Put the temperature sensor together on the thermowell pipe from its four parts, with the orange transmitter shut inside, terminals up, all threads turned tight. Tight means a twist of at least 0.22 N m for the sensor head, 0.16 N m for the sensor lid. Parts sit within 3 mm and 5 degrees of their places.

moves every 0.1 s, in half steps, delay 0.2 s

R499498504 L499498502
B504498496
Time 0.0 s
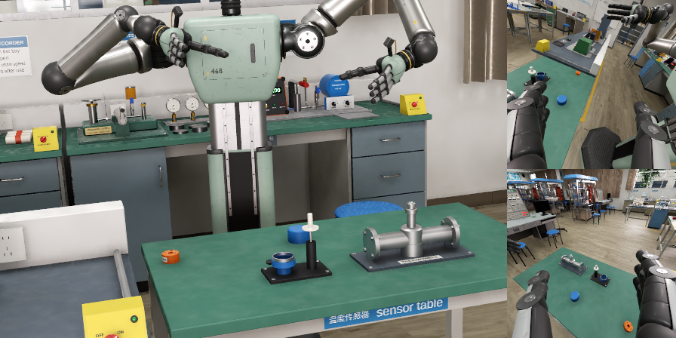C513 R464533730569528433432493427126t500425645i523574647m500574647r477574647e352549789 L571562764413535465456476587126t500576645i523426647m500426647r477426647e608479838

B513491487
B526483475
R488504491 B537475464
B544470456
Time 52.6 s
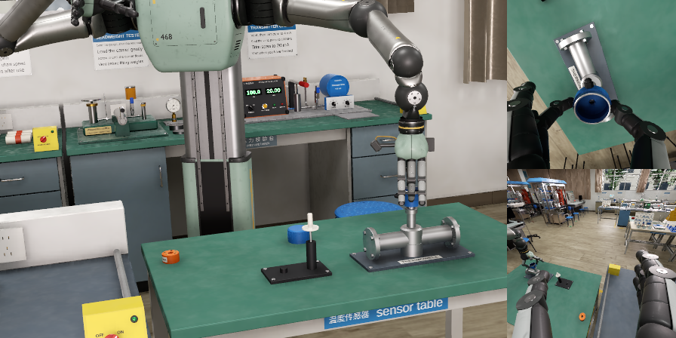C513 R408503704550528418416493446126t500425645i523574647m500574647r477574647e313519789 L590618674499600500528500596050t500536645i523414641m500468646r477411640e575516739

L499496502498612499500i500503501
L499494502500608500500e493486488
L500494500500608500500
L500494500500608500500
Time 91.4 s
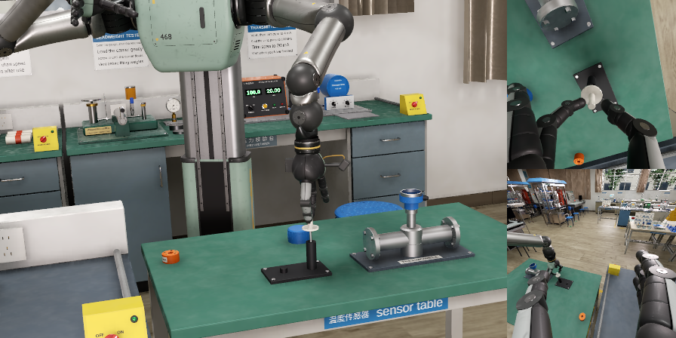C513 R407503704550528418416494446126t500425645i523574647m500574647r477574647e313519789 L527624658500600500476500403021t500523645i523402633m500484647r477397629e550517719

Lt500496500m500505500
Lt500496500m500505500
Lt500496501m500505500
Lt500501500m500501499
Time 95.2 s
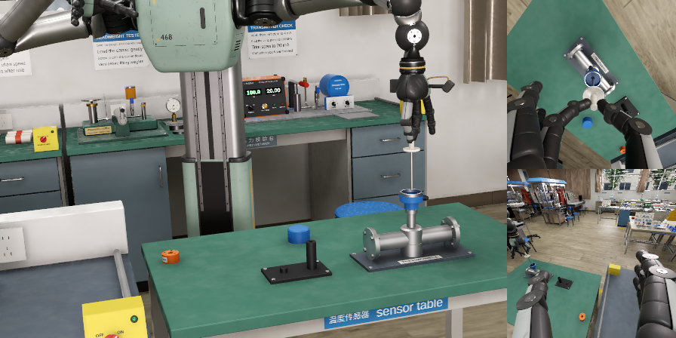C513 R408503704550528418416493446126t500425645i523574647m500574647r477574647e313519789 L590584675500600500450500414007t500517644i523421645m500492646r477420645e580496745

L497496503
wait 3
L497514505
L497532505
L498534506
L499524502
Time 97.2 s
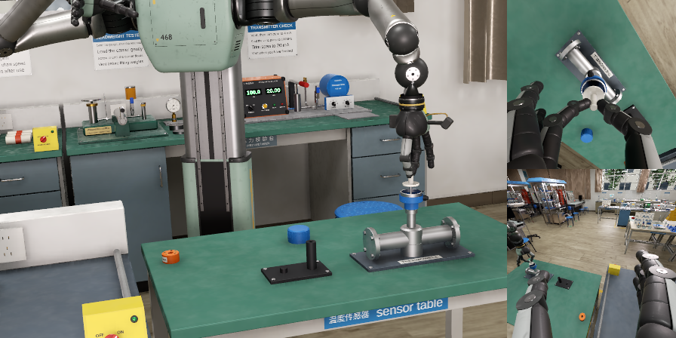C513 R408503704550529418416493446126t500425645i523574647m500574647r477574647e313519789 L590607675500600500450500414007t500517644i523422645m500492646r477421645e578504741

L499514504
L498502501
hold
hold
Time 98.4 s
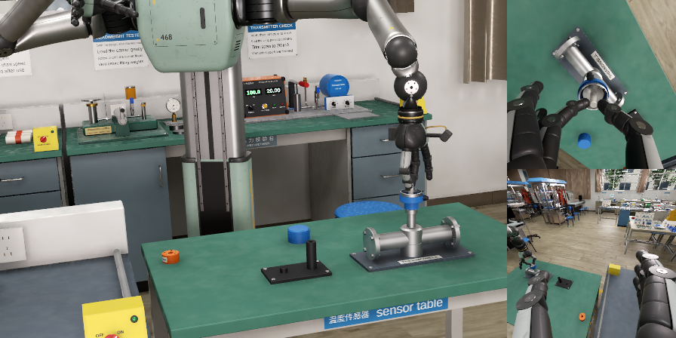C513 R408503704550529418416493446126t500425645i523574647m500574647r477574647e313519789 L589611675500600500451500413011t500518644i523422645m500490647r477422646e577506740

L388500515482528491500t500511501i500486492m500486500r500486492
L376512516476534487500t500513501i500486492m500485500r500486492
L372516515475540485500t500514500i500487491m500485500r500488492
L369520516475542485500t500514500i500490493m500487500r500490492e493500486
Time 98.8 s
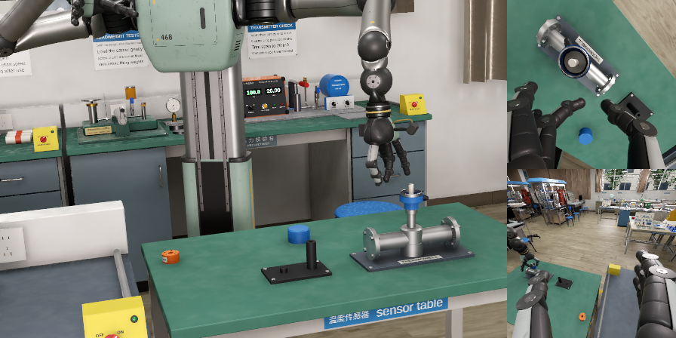C513 R408503704550528418416493446126t500425645i523574647m500574647r477574647e313519789 L570609677505599489437495422027t500525645i523413640m500481646r477413641e582504748

L374522516480544488500t500513500i500492494m500488500r500492493
L372524515488546491500i500494496m500491500r500493494
L374526516494548492500t500505500i500496497
L376526514497548495500t500501500
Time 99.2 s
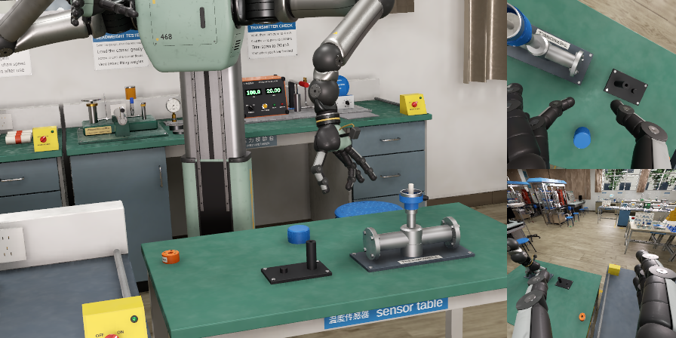C513 R408503704550528418416493446126t500425645i523574647m500574647r477574647e313519789 L539615679509595470413493452060t500541645i523400631m500464647r477400631e579505743

L376526514501548496500t500499500i500499499
L378526513501548496500t500498500e431508432
L377528512499550496500
L379530511502548494500
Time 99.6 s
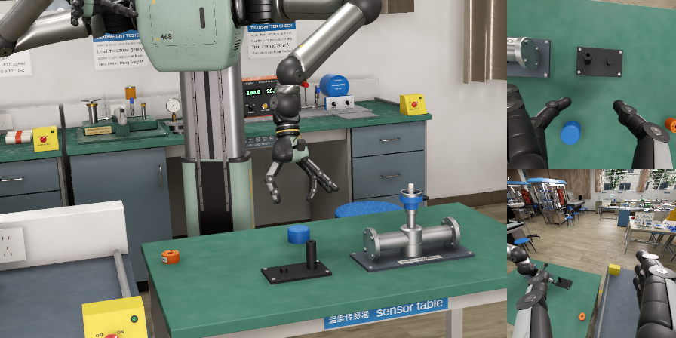C513 R408503704550528418416493446126t500425645i523574647m500574647r477574647e313519789 L515620681502595468402496481063t500542645i523398630m500461646r477398630e570508733

L379532511507546496500i500498498
L379532511511546497500
L379532511515544498500e389518449
L380534509516540496500
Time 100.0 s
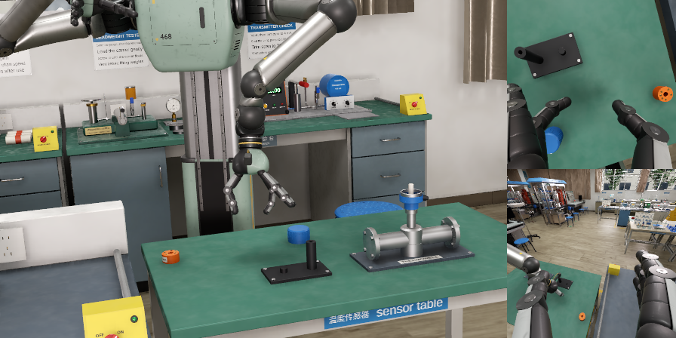C513 R407503704550528418416494446126t500425645i523574647m500574647r477574647e313519789 L488627683495596472401500517062t500541645i523399631m500461646r477398630e552511719

L380534507514536495500i500497497
L381538509512532495500
L387542511505524495500
L397544512501516498500
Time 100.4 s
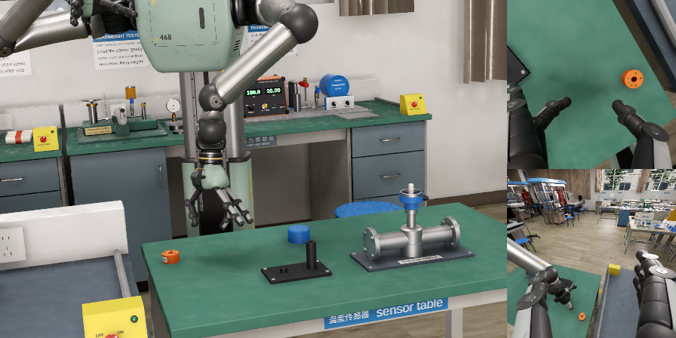C513 R407503704550528418416494446126t500425645i523574647m500574647r477574647e313519789 L461636685491598485411499545062t500541645i523399631m500461646r477398630e527516710

L423542508
L451536505
L481520503
hold
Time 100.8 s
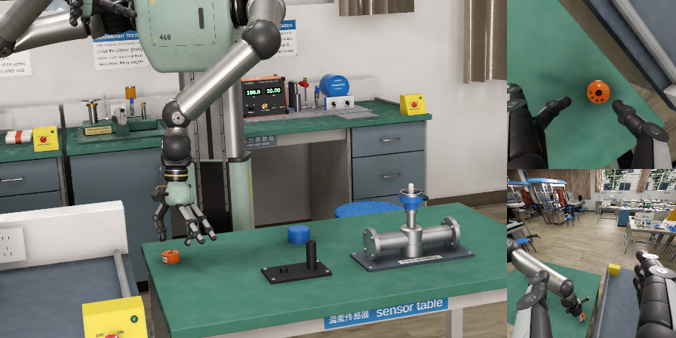C513 R407503704550528418416494446126t500425645i523574647m500574647r477574647e313519789 L441645687492599488416500554062t500541645i523399631m500461646r477398630e504525709

hold
hold
L501498502500502500500
hold
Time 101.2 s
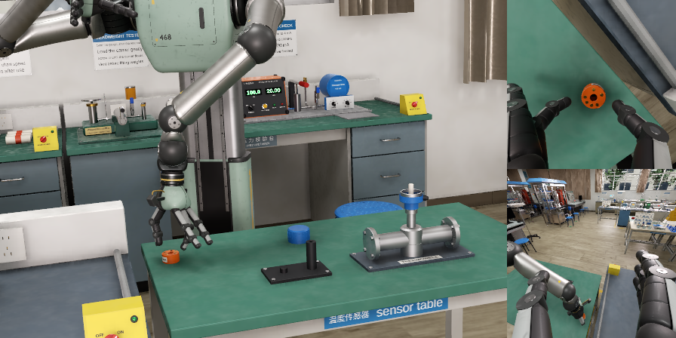C513 R407503704550528418416494446126t500425645i523574647m500574647r477574647e313519789 L440647687492599487415500553062t500541645i523399631m500461646r477398630e501527710

hold
L504498501
hold
hold
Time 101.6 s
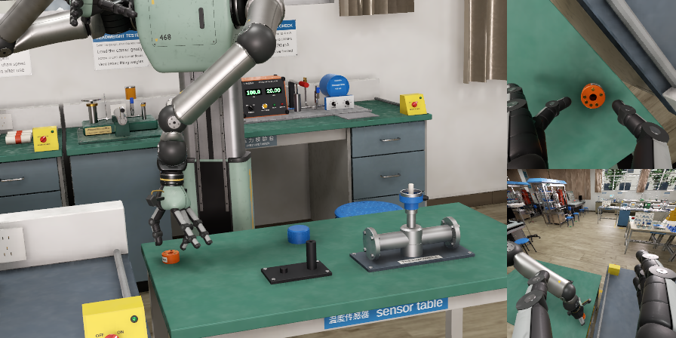C513 R407503704550528418416494446126t500425645i523574647m500574647r477574647e313519789 L439647687492599488416500554062t500541645i523399631m500461646r477398630e501527710

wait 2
L504500501
L506500500
L506500500
hold
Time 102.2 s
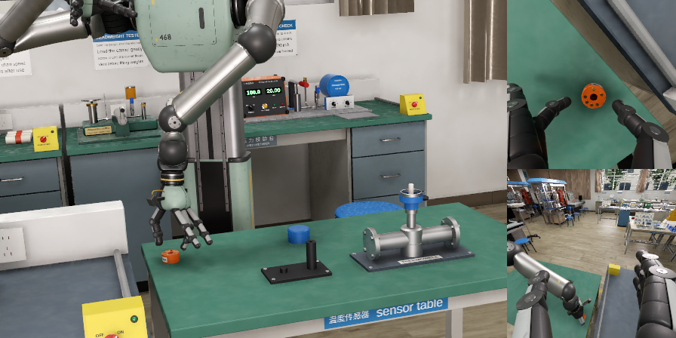C513 R407503704550528418416494446126t500425645i523574647m500574647r477574647e313519789 L440647687492599488416500554062t500541645i523399631m500461646r477398630e501527710

hold
L496508501i500498498m500501500
L492516500t500496500m500504500
L494520498t500495500m500505500
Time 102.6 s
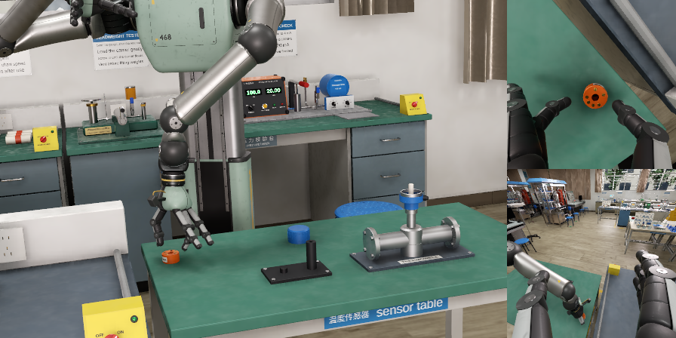C513 R407503704550528418416494446126t500425645i523574647m500574647r477574647e313519789 L440647687492599488416500554062t500541645i523399631m500461646r477398630e501527710

L496518499t500495500m500505500
L499516502t500495500m500505500
L501510502t500495500m500505500
L501504502t500495500m500505500
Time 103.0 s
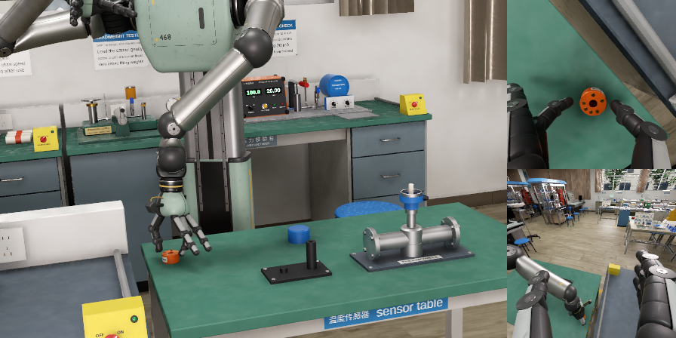C513 R407503704550528418416494446126t500425645i523574647m500574647r477574647e313519789 L439652686492599488416500554054t500538645i523400632m500465646r477398630e498530711

Lt500495500m500505500
Lt500495500m500505500
Lt500495500m500505500
Lt500499500m500501500
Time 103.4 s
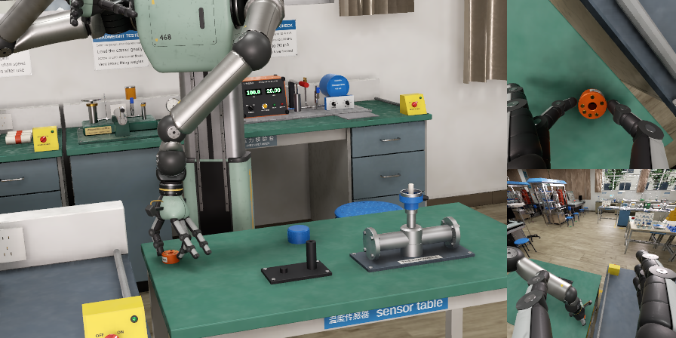C513 R407503704550528418416494446126t500425645i523574647m500574647r477574647e313519789 L439653686492599488416500554044t500533645i523400632m500471647r477398630e497531712

L504498501t500495499i500498499m500508498r500501501
Lt500490497i500502501m500516495r500506505
Lt500486496i500505504m500520493
L504496501i500506505m500519494r500506505
L512480501500496500500t500486496i500506505m500520494r500506505
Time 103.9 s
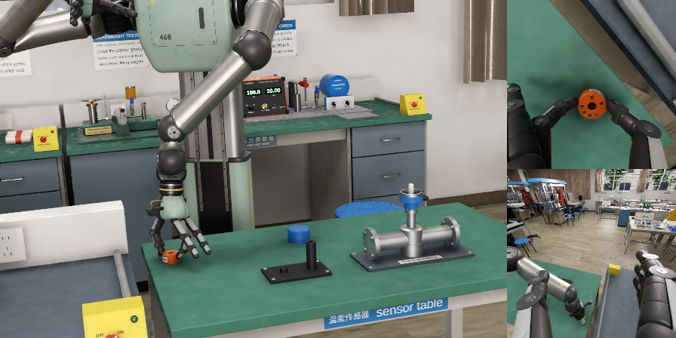C513 R407503704550528418416494446126t500425645i523574647m500574647r477574647e313519789 L439653686492599488416500554039t500530645i523400632m500474646r477399631e498531712

L529460500500494500500i500507505r500507505
L561448498500490500500i500507505r500507505
L588446497502484501500i500506504r500507504
L609446494502480501500i500505503r500506504
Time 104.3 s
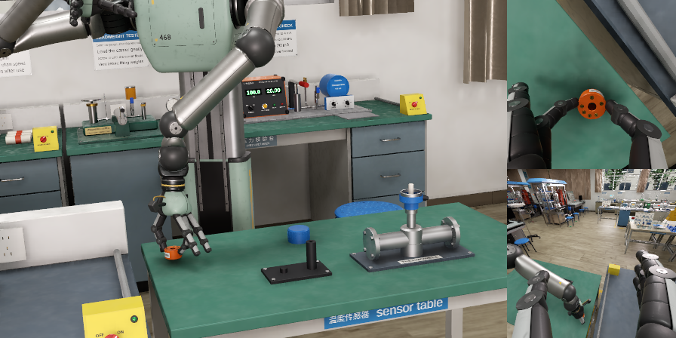C513 R407503704550528418416494446126t500425645i523574647m500574647r477574647e313519789 L443648686492599487414500552038t500529645i523408638m500474646r477408638e505526709

L613450495502478501500
L616450494502474501500r500505503
L618452494502472499500i500502501r500502501
L618454494502472499500
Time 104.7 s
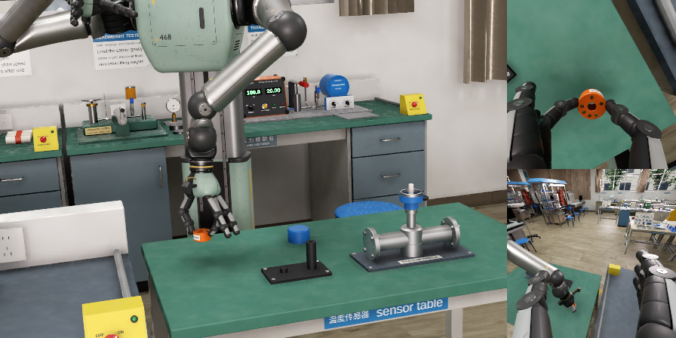C513 R407503704550528418416494446126t500425645i523574647m500574647r477574647e313519789 L462638685494599487408499540038t500529645i523414642m500474646r477414642e523519709

L616456494502472499500i500503501r500501500e591466533
L616458494501472498500e585468537
L616460494501470498500i500503501r500502501e582472543
L619460495501468498500i500504502r500503501e580476549
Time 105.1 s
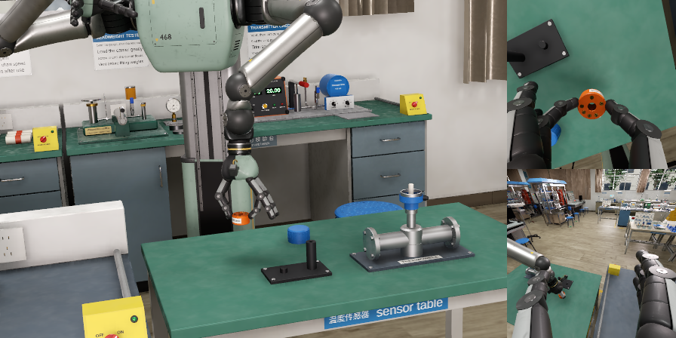C513 R407503704550528418416494446126t500425645i523574647m500574647r477574647e313519790 L488628683497599487402499520038t500529645i523416643m500474646r477417643e545511715

L618458494500470500500e573472551
L619462495500470500500e568480556
Re501502498 L614462493500472500500i500502501r500502501e563498558
L616464494501472498500e557504559
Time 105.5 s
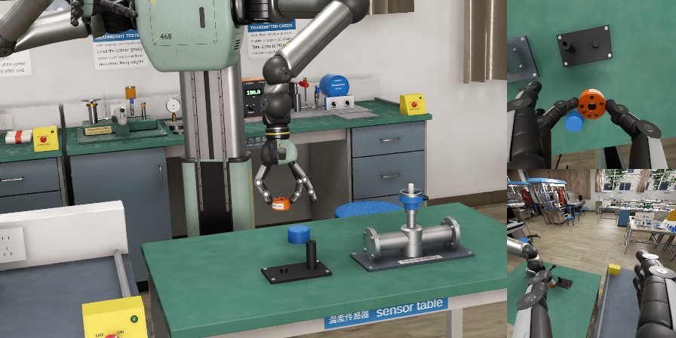C513 R407503704550528418416494446126t500425645i523574647m500574647r477574647e313519789 L514619682500599487400500497038t500529645i523421645m500474646r477420644e563505726

L618464492499472498500e549498557
L616466492498474499500e542496553
L620466491498474499500e536496549
L620470493499478498500e528496543
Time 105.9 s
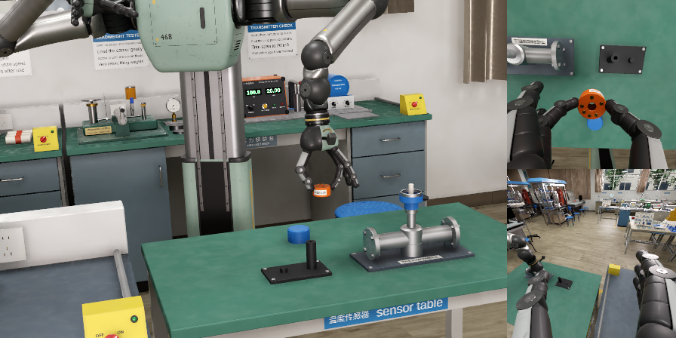C513 R408503704550528418416493446126t500425645i523574647m500574647r477574647e313519789 L539612680503599487403500476038t500529645i523422645m500474646r477422645e577504740

L618472494498480499500
L618476494500484500500
L607484494500490500500
L582498495
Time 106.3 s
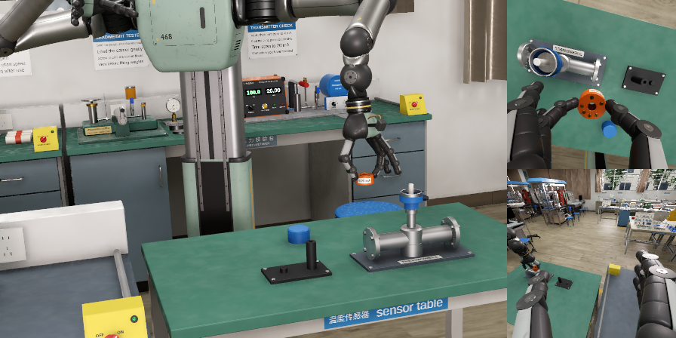C513 R408503704550528418416493446126t500425645i523574647m500574647r477574647e313519789 L566605678506599486409500459038t500529645i523422645m500474646r477422645e584504751

L554508498
L527506499
hold
hold
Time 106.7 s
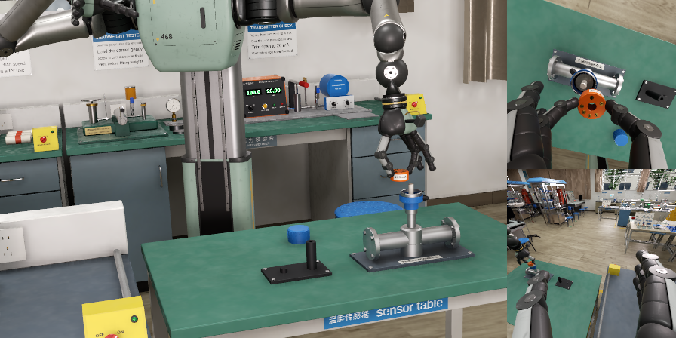C513 R408503704550528418416493446126t500425645i523574647m500574647r477574647e313519789 L585605677506599487411499455038t500529645i523422645m500474646r477422645e585505754

hold
hold
hold
hold
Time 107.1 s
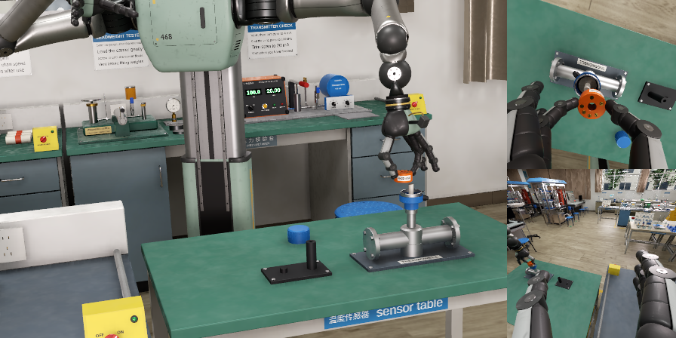C513 R408503704550528418416493446126t500425645i523574647m500574647r477574647e313519789 L586605677506599487410500455038t500529645i523422645m500474646r477422645e585505754

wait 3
L495496505
L493496504
hold
hold
